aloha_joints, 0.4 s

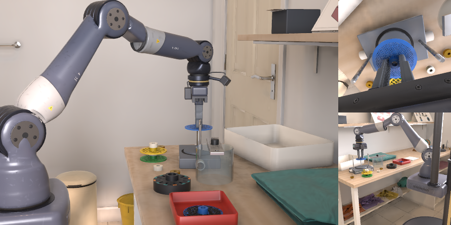R joints -25 49 52 0 79 39, 588 242 124, 1 0 -100, -25 -97 0, 20. Torso joints 419. Camera 162 -1097 391, 24 96 -16, 97 -24 0
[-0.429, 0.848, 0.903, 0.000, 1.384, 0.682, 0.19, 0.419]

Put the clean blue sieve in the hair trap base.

[-0.429, 0.870, 0.938, 0.000, 1.328, 0.682, 0.10, 0.419]
